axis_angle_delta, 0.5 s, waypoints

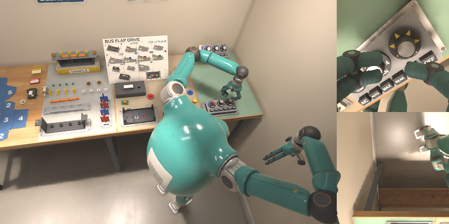R 290 -300 246, 0 0 -100, -93 36 0, 126, tips 0 -75 146, 12 74 147, -12 74 147. L 452 162 94, 0 1 -100, 40 -92 -1, 24, tips 0 22 130, 12 -19 131, -12 -19 130. Base. Camera -451 -279 1217, 37 41 -83, 82 -57 8

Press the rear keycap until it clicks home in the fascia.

right position: 0.0 0.0 -0.1; rotation: -0.03 1.00 -0.09 0.1; index: 0.0 0.0 0.0; middle: 0.0 0.0 0.0
left position: -3.3 -2.7 -0.3; rotation: 0.00 0.00 1.00 43.1; gripper: 1.9; thumb: 0.0 -0.3 -0.1; index: 0.0 0.3 -0.1; middle: 0.0 0.2 -0.1
base: 0.0 0.0 0.0
